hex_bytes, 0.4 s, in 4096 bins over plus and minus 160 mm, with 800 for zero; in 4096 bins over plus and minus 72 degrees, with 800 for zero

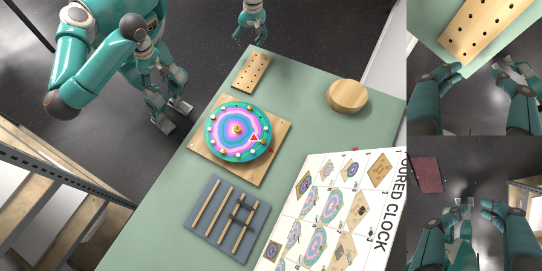R -221 664 521, 2 100 1, -64 2 -77, 22, tips 0 -20 145, 12 19 146, -12 19 147. L 109 682 694, 2 100 0, -98 2 -20, 54, tips 0 40 146, 12 -31 147, -12 -31 147. Base. Camera 1594, -9 90 42, 100 10 0

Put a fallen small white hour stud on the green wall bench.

800800800800800800D348008008008008008008008008004DB74E7938018004C4C758007417F48008287F58008357F5800800800
